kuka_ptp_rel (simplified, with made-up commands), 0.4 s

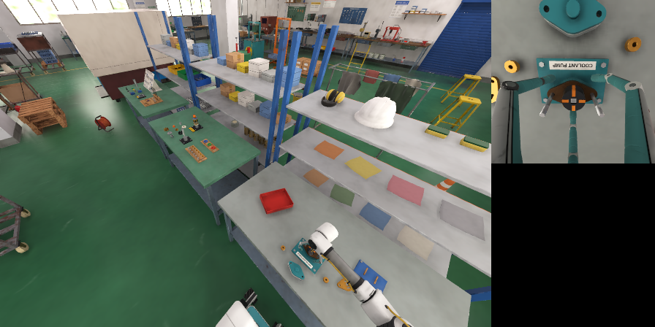R joints 68 22 -86 100 69 -89 20, 537 6 900, 0 0 -100, 54 84 0, 85, tips 0 -49 200, 42 24 199, -43 25 200. Torso joints 459. Base. Camera 37 52 1987, 50 50 -71, 71 -71 0

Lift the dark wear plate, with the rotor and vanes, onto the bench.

PTP_REL {A1 -0.01, A2 0.07, A3 -0.01, A4 0.08, A5 0.00, A6 0.00, A7 0.01}
GRIP(79.0)
SET_thumb({thumb_x 0.0, thumb_y 3.3, thumb_z 0.0})
SET_index({index_x -1.8, index_y -1.3, index_z 0.0})
SET_middle({middle_x 2.5, middle_y -1.2, middle_z 0.0})
